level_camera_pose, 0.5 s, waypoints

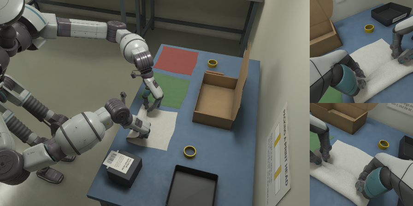R -91 1042 768, -22 93 29, 95 27 -17, 0, tips 31 58 149, 30 75 156, 5 68 155. L -44 1036 928, -36 92 -13, -88 -28 39, 0, tips 25 -58 149, 31 -74 156, 6 -68 154. Base. Camera 1939, 0 74 68, 100 0 0
R477761442478593529595527483000t500500500i500500500m500500500 L489759482464592487412472539000t500500500i500500500m500500500 B500500500

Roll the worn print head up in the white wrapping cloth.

R479761442476592530594530483000t501507497i500493498m500501500 L490760481462592488413469539000t502492497i499506498
